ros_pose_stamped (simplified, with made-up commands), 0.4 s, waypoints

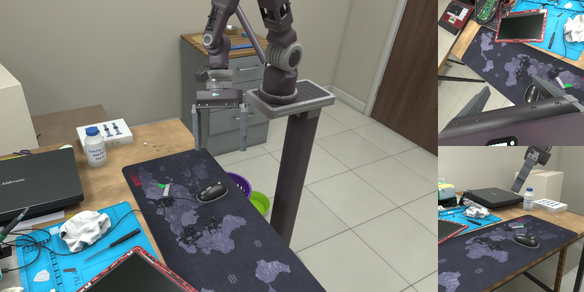R 398 157 968, 17 45 -88, 71 -67 -21, 110. Camera 775 817 1483, -41 -72 -56, -88 46 4
pose: {position: {x: 0.3982, y: 0.1571, z: 0.9681}, orientation: {x: -0.899, y: -0.361, z: -0.166, w: 0.182}}
gripper: {position: 0.1100}

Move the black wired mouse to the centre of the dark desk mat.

pose: {position: {x: 0.3998, y: 0.1545, z: 0.9591}, orientation: {x: -0.911, y: -0.344, z: -0.159, w: 0.164}}
